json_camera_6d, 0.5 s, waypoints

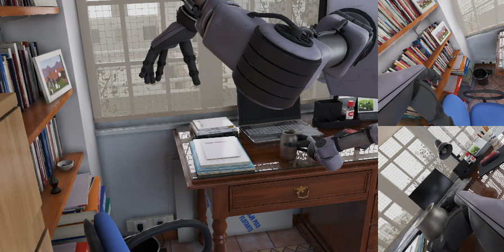R 452 66 1490, -82 -9 56, 56 -32 77, 67, tips 16 4 124, 24 86 126, 5 87 126, -14 87 122, -36 83 109. L -34 -113 801, 5 94 34, 86 13 -50, 96, tips 15 12 123, 26 -105 124, 5 -106 125, -16 -106 122, -40 -102 103. Base. Camera 1490, -5 -94 -34
{"right": {"position": [0.452, 0.066, 1.490], "rotation": [-0.113, -0.944, -0.309, 0.559, -0.318, 0.766], "gripper": 0.067, "thumb": [0.016, 0.004, 0.124], "index": [0.024, 0.086, 0.126], "middle": [0.005, 0.087, 0.126], "ring": [-0.014, 0.087, 0.122], "little": [-0.036, 0.083, 0.109]}, "left": {"position": [-0.034, -0.113, 0.801], "rotation": [0.512, -0.314, 0.799, 0.857, 0.133, -0.497], "gripper": 0.096, "thumb": [0.015, 0.012, 0.123], "index": [0.026, -0.105, 0.124], "middle": [0.005, -0.106, 0.125], "ring": [-0.016, -0.106, 0.122], "little": [-0.040, -0.102, 0.103]}, "base": [0.000, 0.000, 0.000]}

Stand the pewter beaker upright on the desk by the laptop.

{"right": {"position": [0.452, 0.068, 1.490], "rotation": [-0.114, -0.946, -0.305, 0.559, -0.315, 0.767], "gripper": 0.087, "thumb": [0.015, -0.007, 0.124], "index": [0.025, 0.098, 0.126], "middle": [0.005, 0.098, 0.126], "ring": [-0.016, 0.099, 0.122], "little": [-0.038, 0.094, 0.107]}, "left": {"position": [-0.034, -0.113, 0.801], "rotation": [0.512, -0.314, 0.799, 0.857, 0.134, -0.497], "gripper": 0.096, "thumb": [0.015, 0.012, 0.123], "index": [0.026, -0.105, 0.124], "middle": [0.005, -0.106, 0.125], "ring": [-0.016, -0.106, 0.122], "little": [-0.040, -0.102, 0.103]}, "base": [0.000, 0.000, 0.000]}
